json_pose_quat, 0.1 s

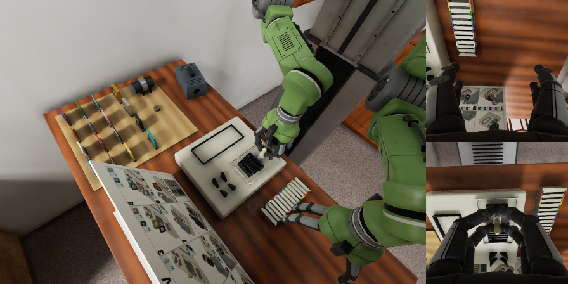R 255 64 94, 2 0 -100, 0 100 0, 0, tips 18 -8 145, 18 6 144, -18 13 147, -18 -13 147. L 382 305 151, 0 0 -100, -1 100 0, 126, tips 18 74 147, 18 -74 147, -18 -74 147, -18 74 147. Base. Camera 628 192 623, -39 -38 -83, -78 63 8
{"right": {"position": [0.255, 0.064, 0.094], "rotation": [0.008, 0.001, 1.000, 0.000], "gripper": 0.000, "thumb": [0.018, -0.008, 0.145], "index": [0.018, 0.006, 0.144], "middle": [-0.018, 0.013, 0.147], "ring": [-0.018, -0.013, 0.147]}, "left": {"position": [0.382, 0.305, 0.151], "rotation": [0.001, 0.003, -1.000, 0.000], "gripper": 0.126, "thumb": [0.018, 0.074, 0.147], "index": [0.018, -0.074, 0.147], "middle": [-0.018, -0.074, 0.147], "ring": [-0.018, 0.074, 0.147]}, "base": [0.000, 0.000, 0.000]}

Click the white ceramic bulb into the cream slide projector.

{"right": {"position": [0.255, 0.064, 0.090], "rotation": [0.009, 0.001, 1.000, 0.000], "index": [0.018, 0.005, 0.144], "middle": [-0.018, 0.006, 0.144], "ring": [-0.018, -0.006, 0.144]}}
